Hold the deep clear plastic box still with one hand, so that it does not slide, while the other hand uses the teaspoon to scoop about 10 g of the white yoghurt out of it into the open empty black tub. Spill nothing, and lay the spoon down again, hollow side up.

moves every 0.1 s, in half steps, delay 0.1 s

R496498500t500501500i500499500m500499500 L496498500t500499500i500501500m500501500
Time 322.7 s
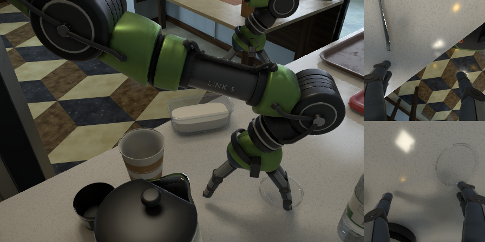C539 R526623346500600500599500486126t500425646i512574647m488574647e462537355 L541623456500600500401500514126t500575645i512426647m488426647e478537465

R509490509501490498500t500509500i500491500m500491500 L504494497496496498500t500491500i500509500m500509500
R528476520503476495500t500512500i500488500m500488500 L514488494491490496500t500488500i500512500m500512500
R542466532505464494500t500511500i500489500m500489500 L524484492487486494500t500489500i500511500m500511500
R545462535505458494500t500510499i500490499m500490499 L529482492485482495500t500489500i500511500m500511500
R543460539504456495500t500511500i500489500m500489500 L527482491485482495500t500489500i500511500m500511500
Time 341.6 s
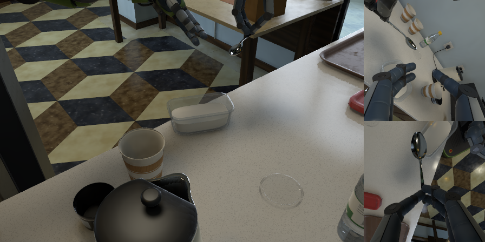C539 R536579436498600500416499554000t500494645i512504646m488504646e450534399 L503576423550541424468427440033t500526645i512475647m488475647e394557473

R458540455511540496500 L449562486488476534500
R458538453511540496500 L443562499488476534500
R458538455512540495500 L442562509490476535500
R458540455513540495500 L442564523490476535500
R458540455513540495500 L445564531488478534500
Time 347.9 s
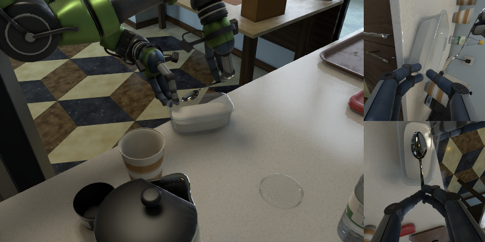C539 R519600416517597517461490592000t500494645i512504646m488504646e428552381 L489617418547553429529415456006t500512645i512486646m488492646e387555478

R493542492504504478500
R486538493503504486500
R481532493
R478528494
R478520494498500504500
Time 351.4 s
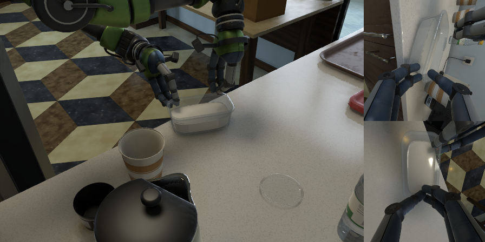C539 R518607415485599502467493594000t500495645i512503646m488503646e444542390 L489617418547553429529415456012t500516645i512483646m488489646e387555478

Lt500526500i500474501m500476501
Lt500522500i500479500m500476500
Li500488500
hold
Li500499500
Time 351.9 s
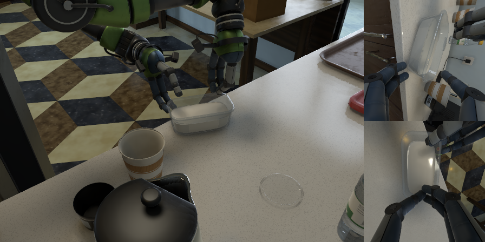C539 R518607415485599502467494594000t500495645i512503646m488503646e444542390 L489617418547553429529415456070t500544646i512456647m488459647e387555478

hold
L498500499502502501500
L497502496511502510500
L495502496520502519500
L494502495525502526500
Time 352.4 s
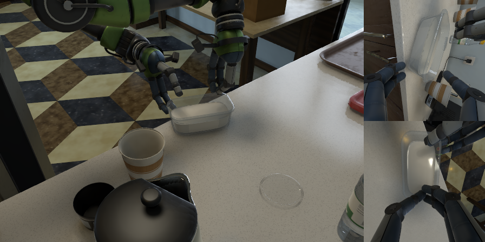C539 R518607415485599502467494594000t500495645i512503646m488503646e444542390 L489617418545555430530416454074t500546645i512455647m488455647e387555478

L494502495526502528500
L494502495526502528500
L494502495526502528500
L495502496527502527500
L496502494527502527500
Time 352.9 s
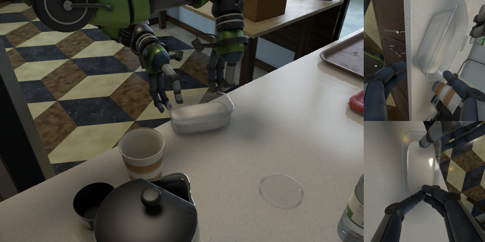C539 R518607415485599502467494594000t500495645i512503646m488503646e444542390 L488619418530576442545435439074t500546645i512455647m488455647e386555481

L496502494527502527500
L496504494526502528500
L495504496528502529500
L495504496526502528500
hold
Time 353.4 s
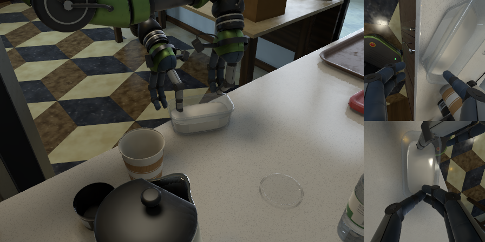C539 R518607415485599502467494594000t500495645i512503646m488503646e444542390 L487620417512590459555460427074t500546645i512455647m488455647e392556481

L496502498509500509500
hold
L498498499
hold
hold
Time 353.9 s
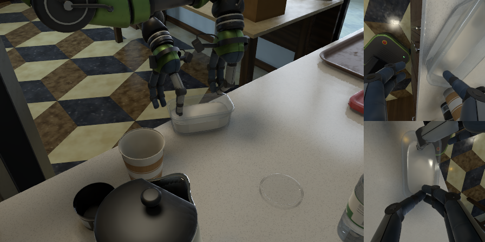C539 R518607415485599502467494594000t500495645i512503646m488503646e444542390 L486621417504594466558471424074t500546645i512455647m488455647e395557481

hold
hold
hold
R498498499
hold
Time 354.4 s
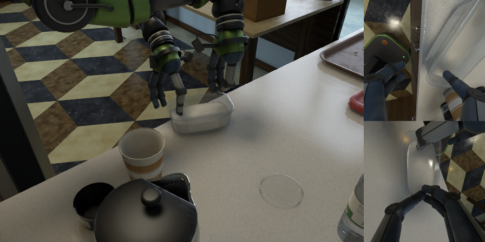C539 R518607415485599502467493594000t500495645i512503646m488503646e444542390 L487621417504594466558471424074t500546645i512455647m488455647e395557481

hold
hold
hold
hold
hold
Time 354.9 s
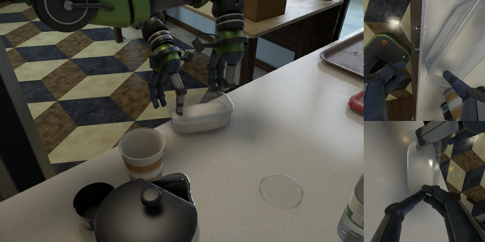C539 R518607415485599502467494594000t500495645i512503646m488503646e444542390 L487621417504594466558471424074t500546645i512455647m488455647e395557481

hold
hold
hold
hold
hold
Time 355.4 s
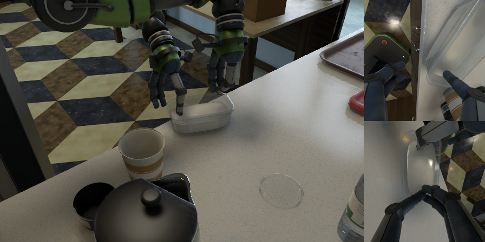C539 R518607415485599502467494594000t500495645i512503646m488503646e444542390 L487621417504594466558471424074t500546645i512455647m488455647e395557481

hold
hold
hold
hold
hold
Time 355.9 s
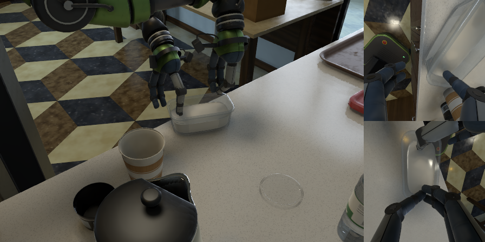C539 R518607415485599502467494594000t500495645i512503646m488503646e444542390 L487621417504594466558471424074t500546645i512455647m488455647e395557481

hold
hold
hold
hold
hold
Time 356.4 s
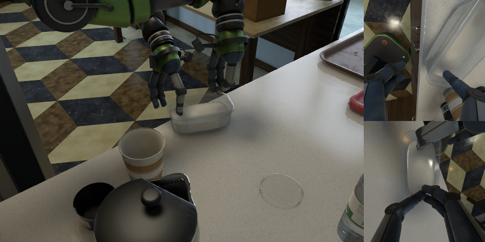C539 R518607415485599502467494594000t500495645i512503646m488503646e444542390 L487621417504594466558471424074t500546645i512455647m488455647e395557481

hold
hold
hold
hold
hold
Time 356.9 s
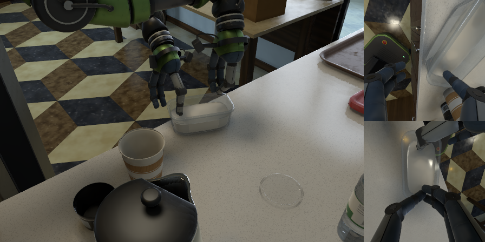C539 R518607415485599502467494594000t500495645i512503646m488503646e444542390 L487621417504594466558471424074t500546645i512455647m488455647e395557481

hold
hold
hold
hold
hold
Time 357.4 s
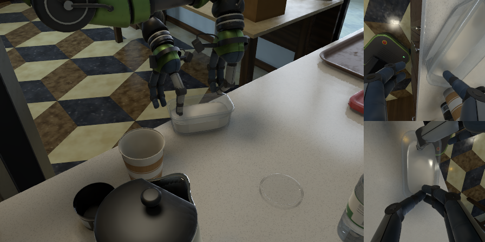C539 R518607415485599502467494594000t500495645i512503646m488503646e444542390 L487621417504594466558471424074t500546645i512455647m488455647e395557481

hold
hold
hold
hold
hold
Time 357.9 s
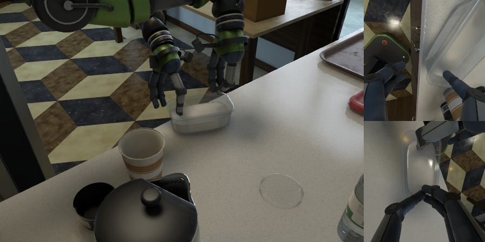C539 R518607415485599502467494594000t500495645i512503646m488503646e444542390 L487621417504594466558471424074t500546645i512455647m488455647e395557481

hold
hold
hold
hold
hold
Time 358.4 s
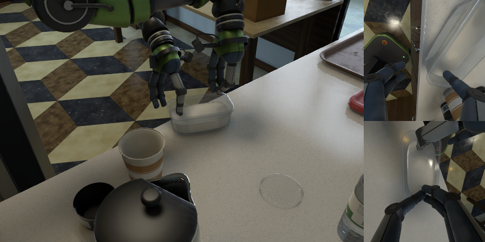C539 R518607415485599502467494594000t500495645i512503646m488503646e444542390 L487621417504594466558471424074t500546645i512455647m488455647e395557481

hold
hold
hold
hold
hold
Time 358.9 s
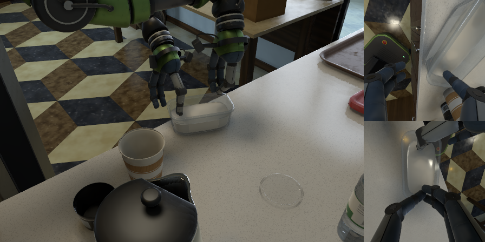C539 R518607415485599502467494594000t500495645i512503646m488503646e444542390 L487621417504594466558471424074t500546645i512455647m488455647e395557481

hold
hold
hold
hold
hold
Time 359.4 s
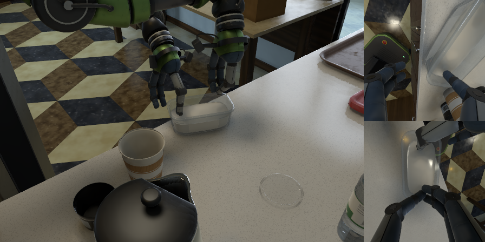C539 R518607415485599502467494594000t500495645i512503646m488503646e444542390 L487621417504594466558471424074t500546645i512455647m488455647e395557481

hold
hold
hold
hold
hold
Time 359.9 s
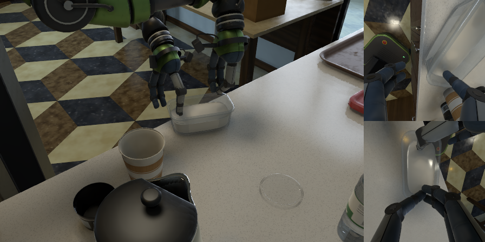C539 R518607415485599502467494594000t500495645i512503646m488503646e444542390 L487621417504594466558471424074t500546645i512455647m488455647e395557481

hold
hold
hold
hold
hold
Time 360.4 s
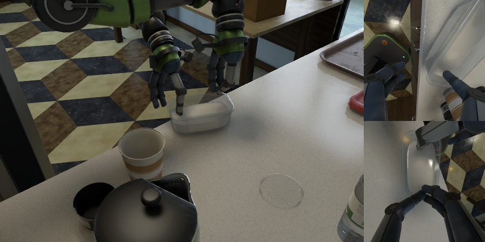C539 R518607415485599502467494594000t500495645i512503646m488503646e444542390 L487621417504594466558471424074t500546645i512455647m488455647e395557481

hold
hold
hold
hold
hold
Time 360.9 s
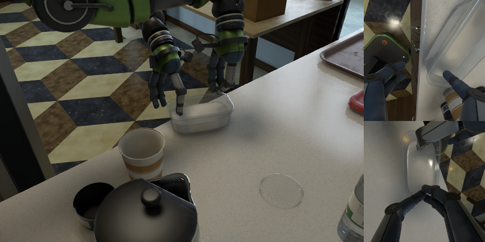C539 R518607415485599502467494594000t500495645i512503646m488503646e444542390 L487621417504594466558471424074t500546645i512455647m488455647e395557481

hold
hold
hold
hold
hold
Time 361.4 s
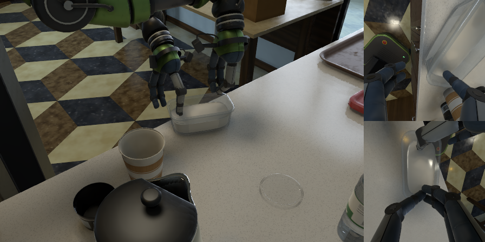C539 R518607415485599502467494594000t500495645i512503646m488503646e444542390 L487621417504594466558471424074t500546645i512455647m488455647e395557481

hold
hold
hold
hold
hold
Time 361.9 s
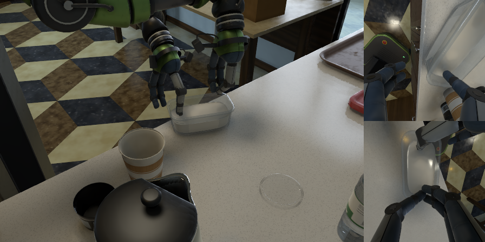C539 R518607415485599502467494594000t500495645i512503646m488503646e444542390 L487621417504594466558471424074t500546645i512455647m488455647e395557481

hold
hold
hold
hold
L496500498
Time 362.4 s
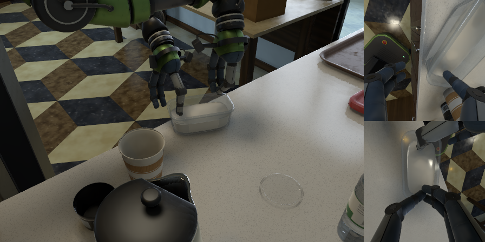C539 R518607415485599502467494594000t500495645i512503646m488503646e444542390 L487621417504594466558471424074t500546645i512455647m488455647e395557481

L496504498
L496510498
L496512498
L497512496
L497510496
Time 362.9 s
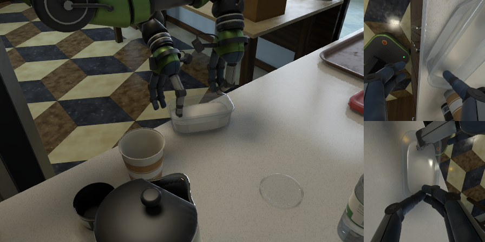C539 R518607415485599502467494594000t500495645i512503646m488503646e444542390 L486622417504594466558471424074t500546645i512455647m488455647e395557481

L496510498
L498510499
L498510499
L498510499
L498510499
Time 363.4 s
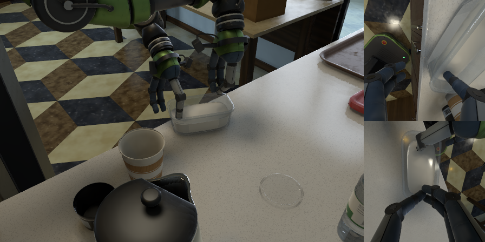C539 R518607415485599502467494594000t500495645i512503646m488503646e444542390 L486625416504594466558471424074t500546645i512455647m488455647e396557480

L496510498
L496510498
L496510498
L498508499
L498508499
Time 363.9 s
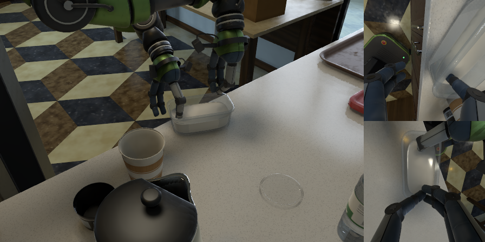C539 R518607415485599502467494594000t500495645i512503646m488503646e444542390 L486627416504594466558471424074t500546645i512455647m488455647e396557480

L498508499
L498510499
L498510499
L498510499
L498510499
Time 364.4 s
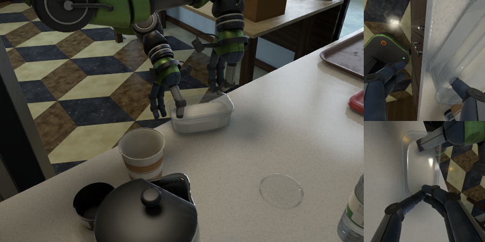C539 R518607415485599502467494594000t500495645i512503646m488503646e444542390 L486629416504594466558470424074t500546645i512455647m488455647e397557480

L497510501
L497508501
L498498499
hold
hold
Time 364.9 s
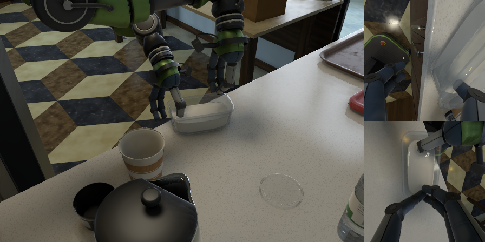C539 R518607415485599502467494594000t500495645i512503646m488503646e444542390 L486630416504594466557470424076t500548645i512455647m488455647e397557480

hold
hold
Lt500498500
Lt500498501
hold
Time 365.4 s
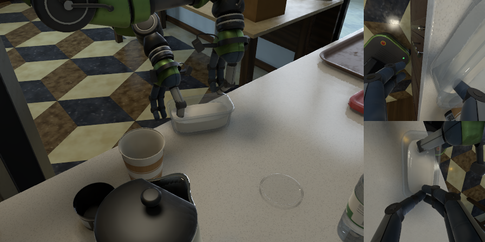C539 R518607415485599502467494594000t500495645i512503646m488503646e444542390 L486630416504594466558470424075t500547645i512455647m488455647e397557480

hold
hold
Lt500499500
hold
hold
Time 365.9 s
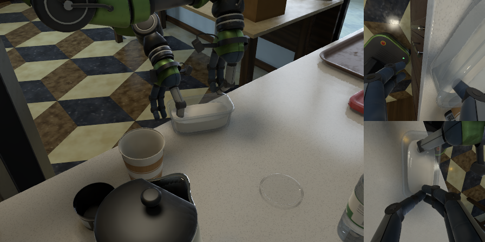C539 R518607415485599502467494594000t500495645i512503646m488503646e444542390 L486630416504594466558470424075t500547646i512455647m488455647e397557480

hold
Lt500499499
hold
hold
hold
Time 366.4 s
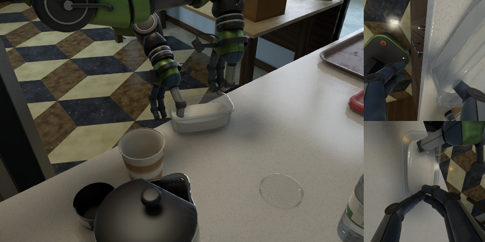C539 R518607415485599502467494594000t500495645i512503646m488503646e444542390 L486630416504594466558470424075t500547645i512455647m488455647e397557480

hold
hold
hold
hold
Lt500498501
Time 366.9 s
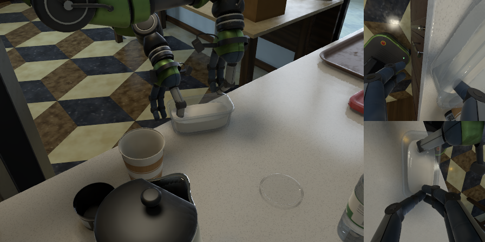C539 R518607415485599502467494594000t500495645i512503646m488503646e444542390 L486630416504594466558470424075t500547645i512455647m488455647e397557480

hold
hold
hold
Lt500499500
hold
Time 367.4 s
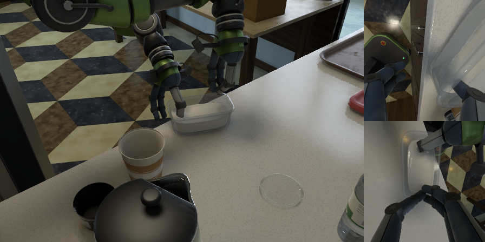C539 R518607415485599502467494594000t500495645i512503646m488503646e444542390 L486630416504594466558470424074t500546646i512455647m488455647e397557480

hold
hold
hold
hold
Lt500499500
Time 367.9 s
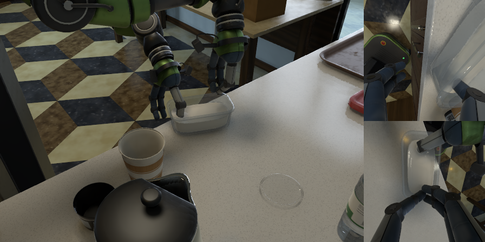C539 R518607415485599502467494594000t500495645i512503646m488503646e444542390 L486630416504594466558470424074t500546646i512455647m488455647e397557480

hold
hold
hold
hold
hold
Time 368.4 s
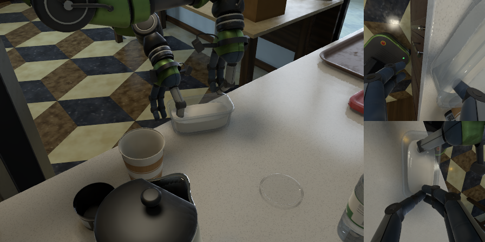C539 R518607415485599502467494594000t500495645i512503646m488503646e444542390 L486630416504594466558470424075t500546646i512455647m488455647e397557480

hold
hold
hold
hold
hold
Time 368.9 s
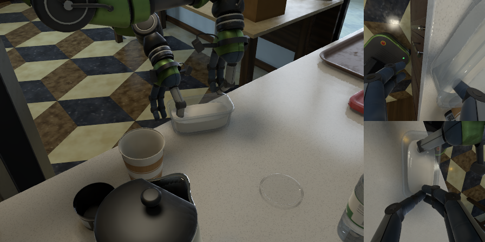C539 R518607415485599502467494594000t500495645i512503646m488503646e444542390 L486630416504594466558470424074t500546646i512455647m488455647e397557480

hold
hold
Lt500499500
hold
hold
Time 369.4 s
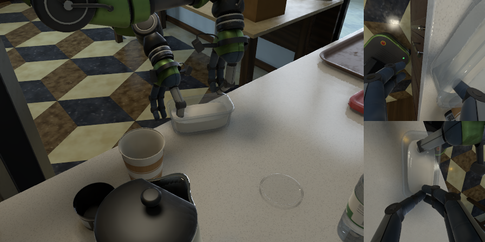C539 R518607415485599502467494594000t500495645i512503646m488503646e444542390 L486630416504594466558470424074t500546646i512455647m488455647e397557480

Lt500499500
Lt500499500
Lt500500499
Lt500500499
Lt500499500
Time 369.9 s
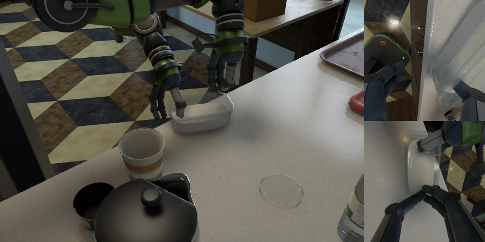C539 R518607415485599502467494594000t500495645i512503646m488503646e444542390 L486630416504594466558470424075t500547645i512455647m488455647e397557480

L498500499t500499501
hold
hold
hold
hold
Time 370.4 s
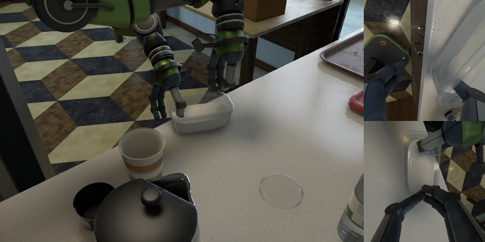C539 R518607415485599502467494594000t500495645i512503646m488503646e444542390 L486630416504594466558470424075t500547646i512455647m488455647e397557480

hold
hold
hold
hold
hold
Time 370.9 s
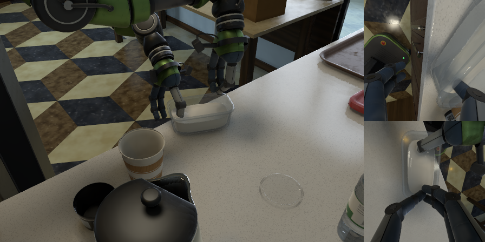C539 R518607415485599502467494594000t500495645i512503646m488503646e444542390 L486630416504594466558470424075t500547646i512455647m488455647e397557480

hold
hold
Lt500499500
hold
hold
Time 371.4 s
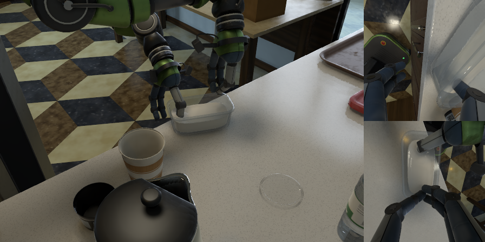C539 R518607415485599502467494594000t500495645i512503646m488503646e444542390 L486630416504594466558470424075t500547646i512455647m488455647e397557480

L498502499
hold
hold
L498502499
hold
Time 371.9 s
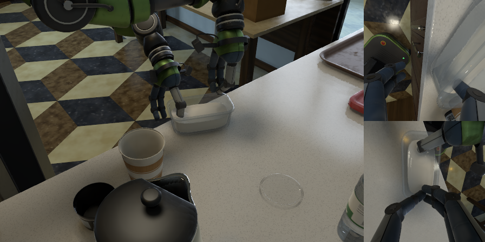C539 R518607415485599502467494594000t500495645i512503646m488503646e444542390 L486630416504594466558470424075t500547646i512455647m488455647e397557480

hold
hold
Lt500498500
hold
hold
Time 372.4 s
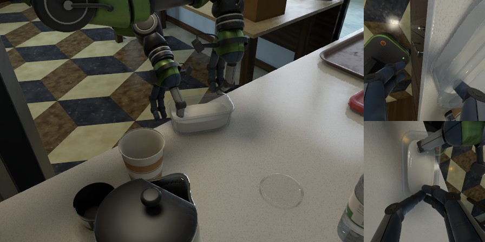C539 R518607415485599502467494594000t500495645i512503646m488503646e444542390 L486630416504594466558470424075t500547645i512455647m488455647e397557480

hold
hold
hold
hold
hold
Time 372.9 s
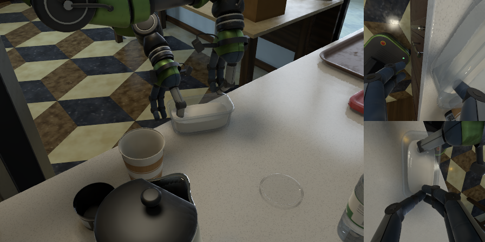C539 R518607415485599502467494594000t500495645i512503646m488503646e444542390 L486630416504594466558470424075t500547645i512455647m488455647e397557480

hold
hold
hold
hold
hold
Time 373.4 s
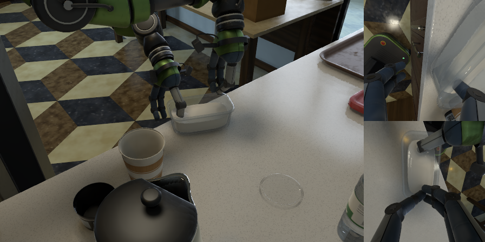C539 R518607415485599502467494594000t500495645i512503646m488503646e444542390 L486630416504594466558470424075t500547645i512455647m488455647e397557480

hold
hold
hold
hold
hold
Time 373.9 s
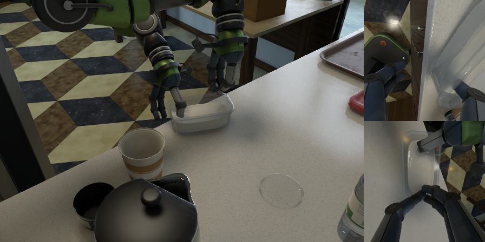C539 R518607415485599502467494594000t500495645i512503646m488503646e444542390 L486630416504594466558470424075t500547645i512455647m488455647e397557480

hold
hold
hold
hold
hold
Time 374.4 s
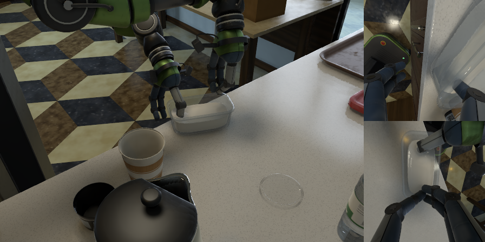C539 R518607415485599502467494594000t500495645i512503646m488503646e444542390 L486630416504594466558470424075t500547645i512455647m488455647e397557480

hold
hold
hold
hold
hold
